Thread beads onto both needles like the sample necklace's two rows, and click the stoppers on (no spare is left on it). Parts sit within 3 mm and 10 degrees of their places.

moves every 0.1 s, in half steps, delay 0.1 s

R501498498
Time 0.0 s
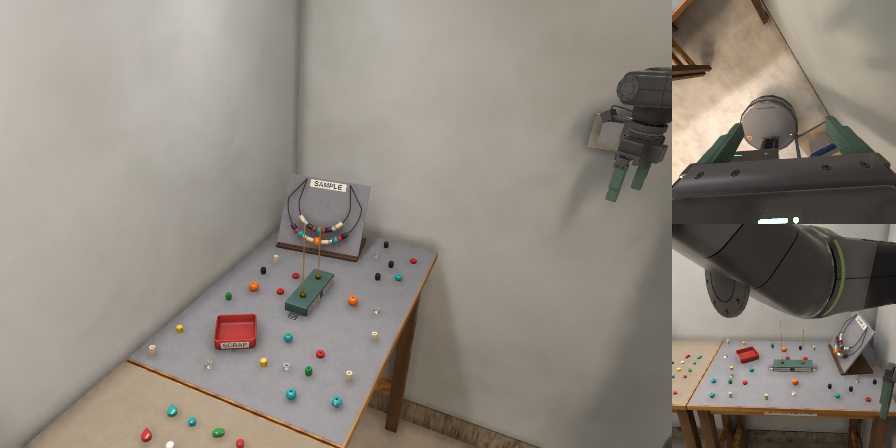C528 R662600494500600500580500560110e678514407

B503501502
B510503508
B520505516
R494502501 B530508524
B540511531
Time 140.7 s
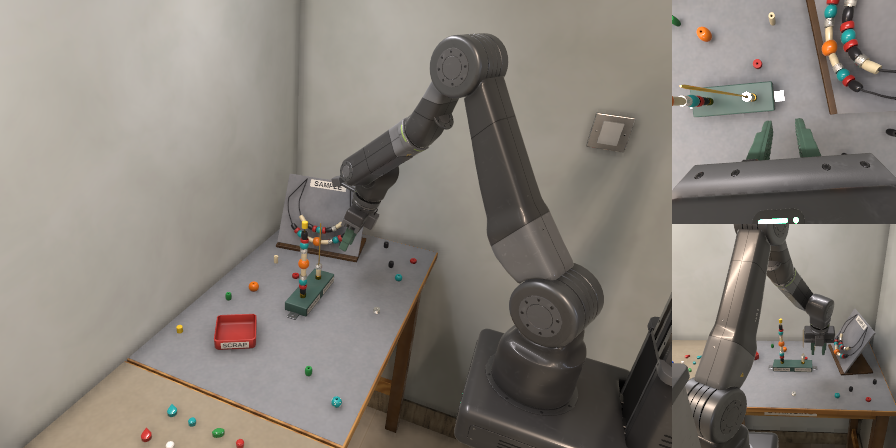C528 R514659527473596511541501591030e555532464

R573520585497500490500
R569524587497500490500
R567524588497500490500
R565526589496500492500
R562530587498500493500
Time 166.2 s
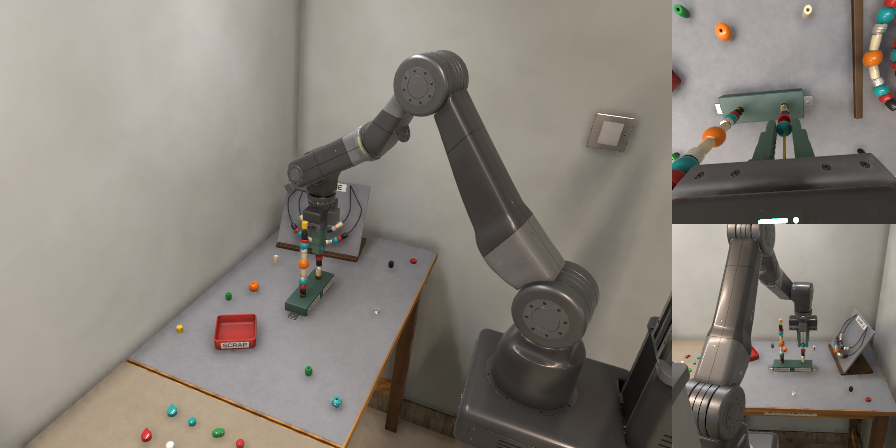C528 R495657515500600500540500591020e540539461

R501498498500500500515
hold
hold
hold
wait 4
R520496493
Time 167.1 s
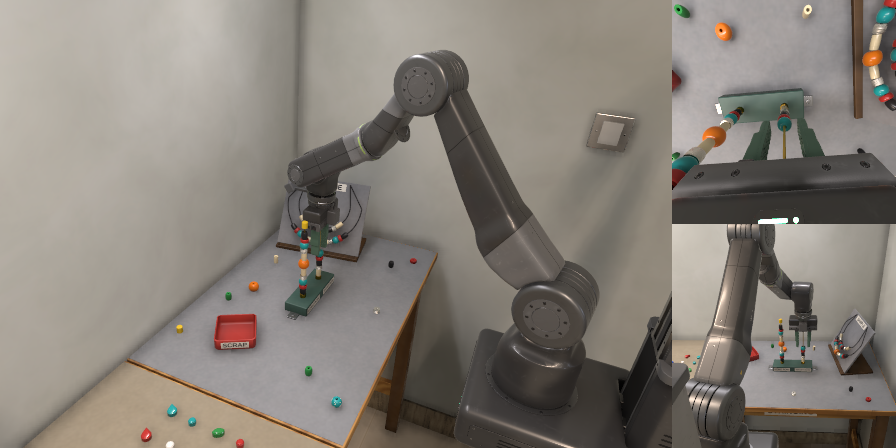C528 R495657515500600500540500591035e540539461

R544492491
R571490499
R590492510
R596498525
R596504535
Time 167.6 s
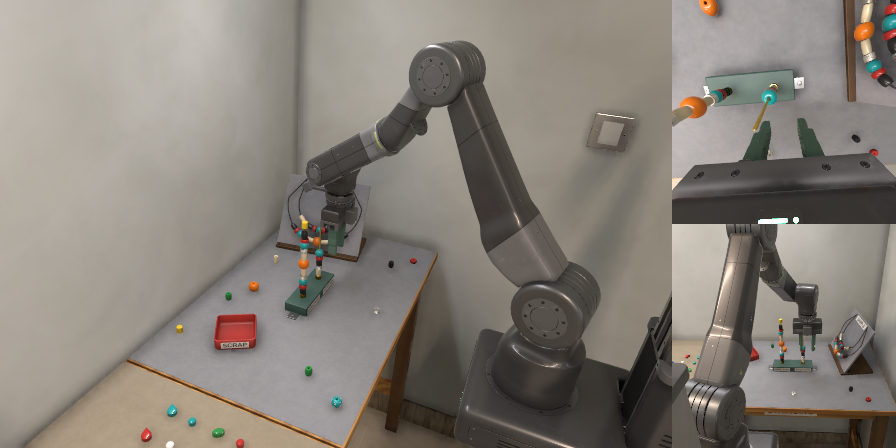C528 R508656516499600500540500591035e547534460

R595510544
R593512550
R590518553
R587522553
R585526554
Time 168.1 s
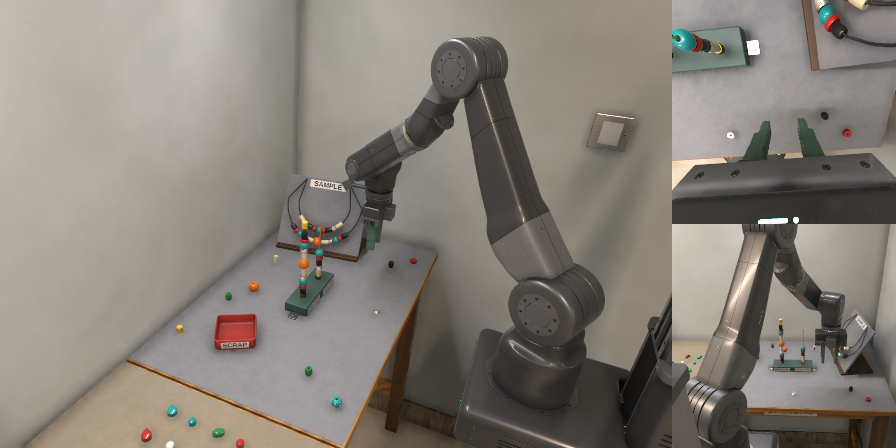C528 R533659528499600500540501591035e558533469

R585528554
R582534554
R577538553
R569540547
R560540540
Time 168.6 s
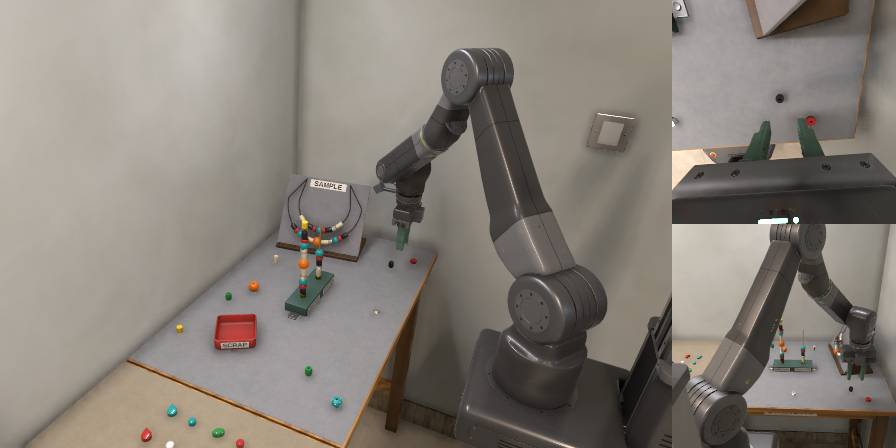C528 R554668543499600500540501591035e566540483

R541536526
R524530515
R509516504
hold
hold
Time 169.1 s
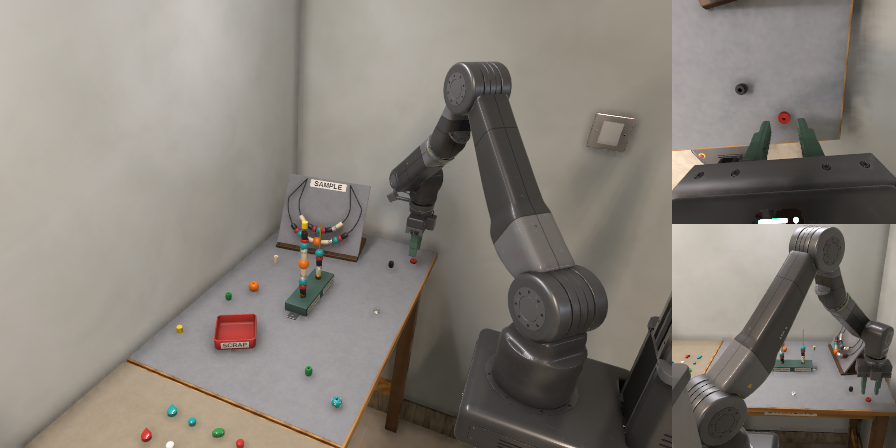C528 R564677550500600500540500592035e569547492

hold
R501512498
R501526498
R501532498
R501530498
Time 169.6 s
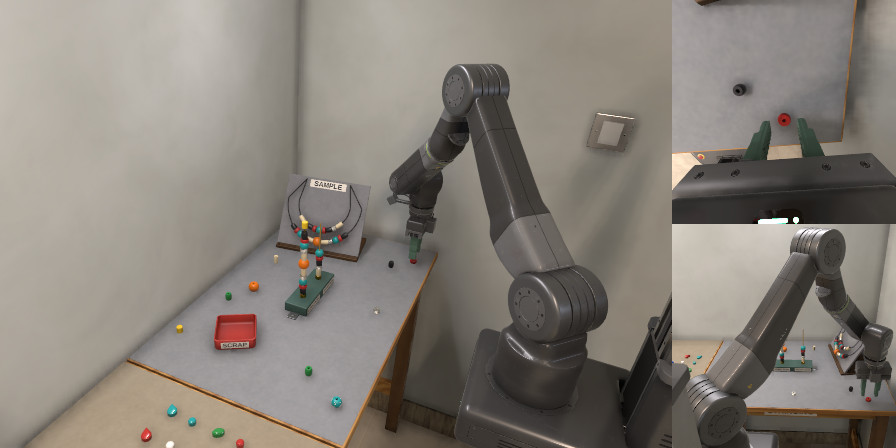C528 R564679550500600500540500591035e568548493

R501522498
R500514497
R500504497
hold
hold
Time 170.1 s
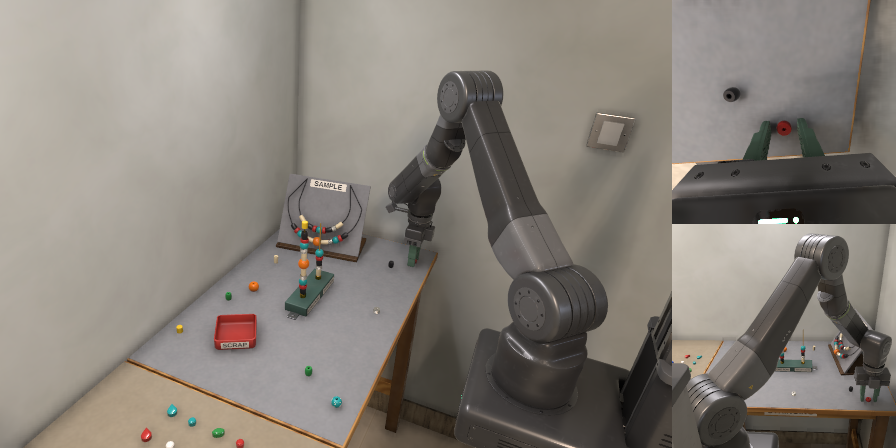C528 R564685550500600500540500591035e567552496

R501498498500500500481
hold
hold
hold
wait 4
R490478493
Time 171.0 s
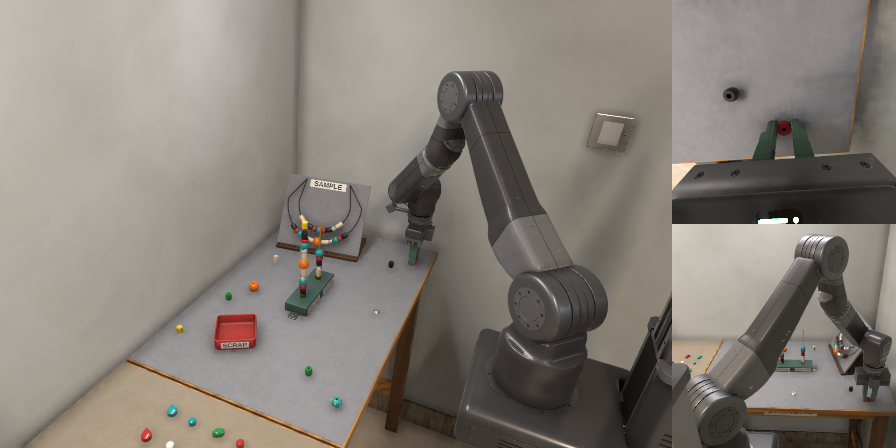C528 R564685550500600500540500591019e567552496

R478456486
R455438473
R435432463
R423428457
R419430454
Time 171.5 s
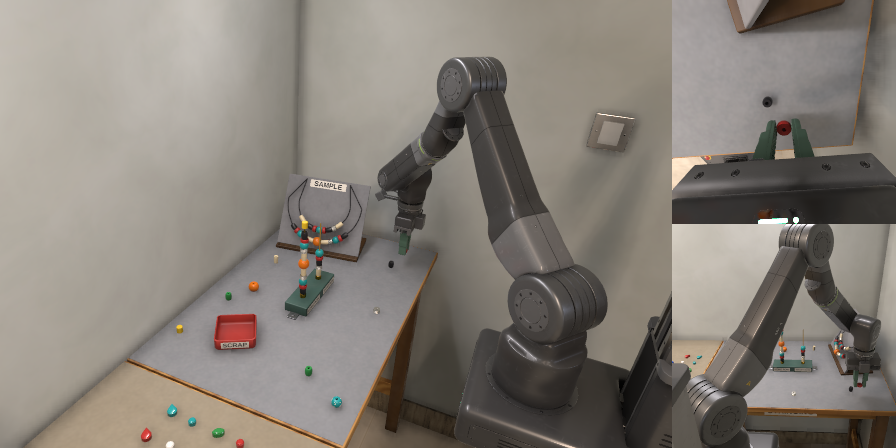C528 R553672544500600500540500591019e564544487

R417432455
R415434456
R415434456
R415434456
R415434456
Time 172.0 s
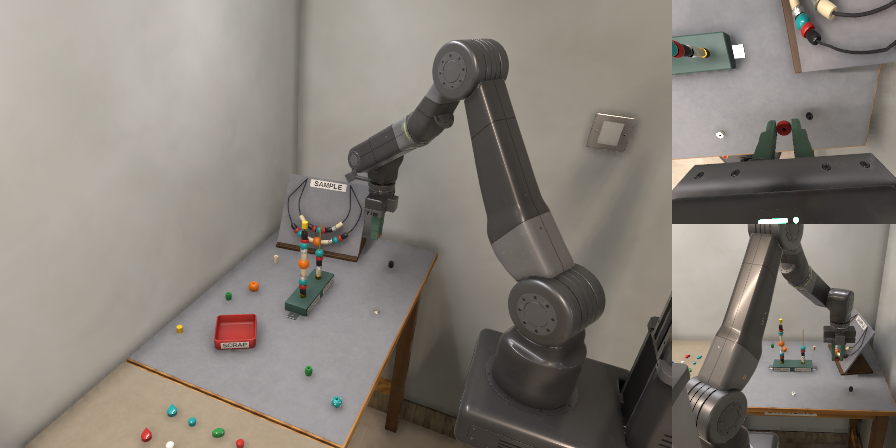C528 R530654533500600500540500591019e558534471

R415434456
R415436456
R415440456
R417448457
R420460460
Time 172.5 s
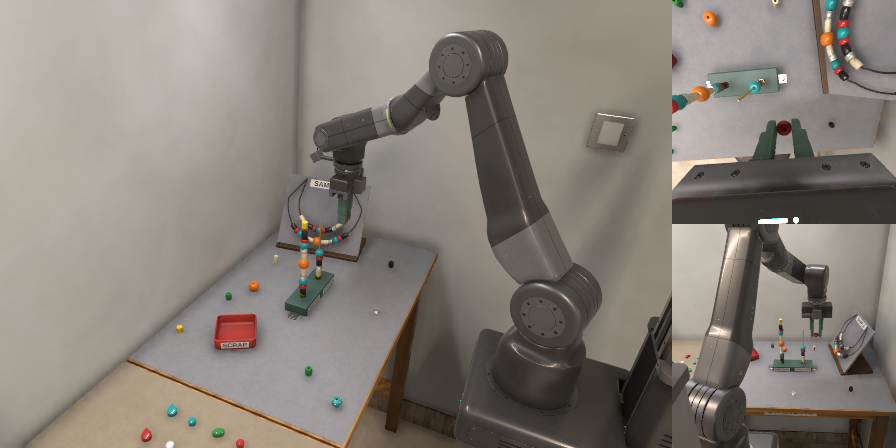C528 R508638521500600500540500591019e554530458

R437480467
R457494477
R478498489
hold
hold
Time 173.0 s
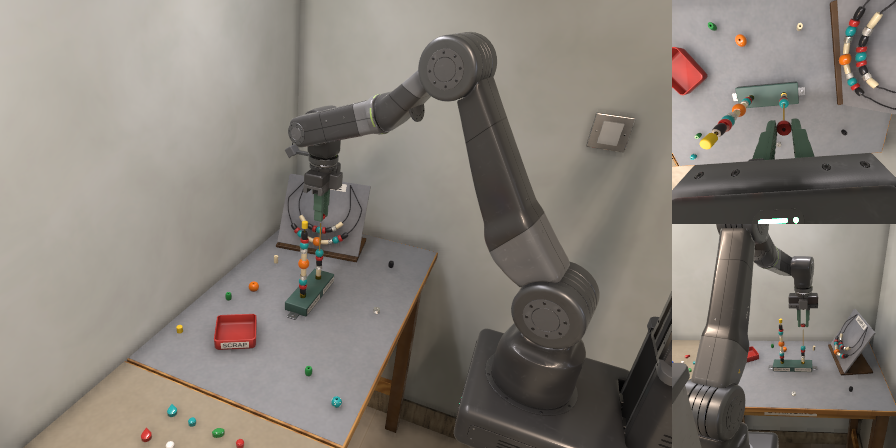C528 R495634515500600500540500591019e548531454

hold
hold
hold
R503500500
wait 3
R500502497
R500508497
R500512497
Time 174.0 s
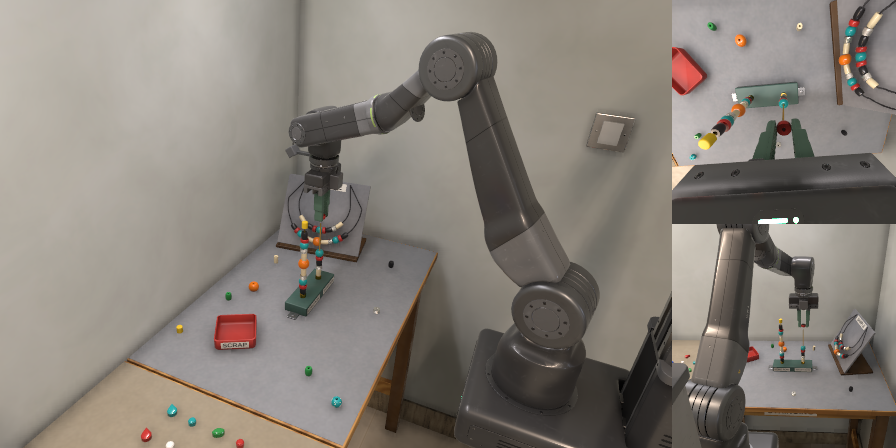C528 R495634516500600500540500591019e548531454

R501514498
R501516498
R501522498
R501538498
R501552498
